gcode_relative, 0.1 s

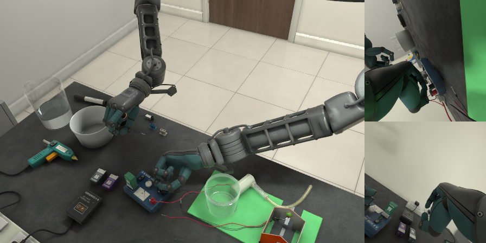R 531 -309 125, 67 0 -74, 74 1 67, 5, tips 18 32 106, 18 61 108, 6 43 74, -10 40 66. L 581 -145 52, 97 -10 -23, 12 99 9, 0, tips 15 -41 106, 20 -50 108, 6 -44 69, -10 -41 61. Base. Camera 902 185 740, -57 -42 -70, -53 84 -7

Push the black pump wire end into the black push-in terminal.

T1 G91 G1 X0.0 Y0.0 Z0.0 A0.0 B0.0 C0.0 S5.5
T2 G91 G1 X0.9 Y0.3 Z2.0
T2 M100 (thumb) -1.0 6.0 2.0
T2 M100 (index) -1.0 -6.0 2.0
T2 M100 (middle) 0.0 0.0 2.5
T2 M100 (ring) 0.0 0.1 1.6
